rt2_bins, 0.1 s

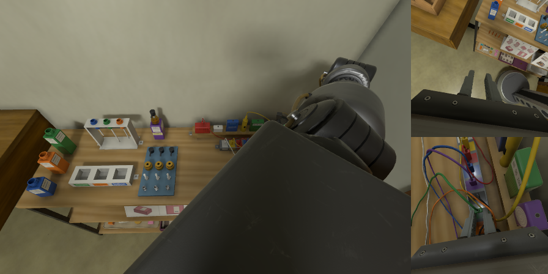R 218 -689 61, 37 34 -87, 68 -73 0, 16. L 454 534 357, 40 -30 -87, -60 -80 0, 25. Base. Head -48 53. Camera 100 -55 812, 40 -45 -80, -74 -67 0

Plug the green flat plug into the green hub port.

0 131 129 128 128 128 128 255 128 128 128 128 128 128 198 128 128 128 128 128
